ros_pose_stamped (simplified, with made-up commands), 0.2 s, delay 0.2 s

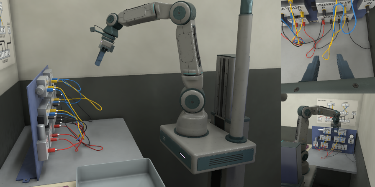R 441 -295 400, 43 -4 -90, -9 -100 0, 36. Base. Camera 648 1034 555, -30 -92 -23, -95 31 -1
pose: {position: {x: 0.4407, y: -0.2955, z: 0.4000}, orientation: {x: 0.974, y: -0.044, z: 0.220, w: 0.009}}
gripper: {position: 0.0355}
base: {forward: 0.0000, left: 0.0000, turn_left: 0.000}

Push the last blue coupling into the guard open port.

finished: true
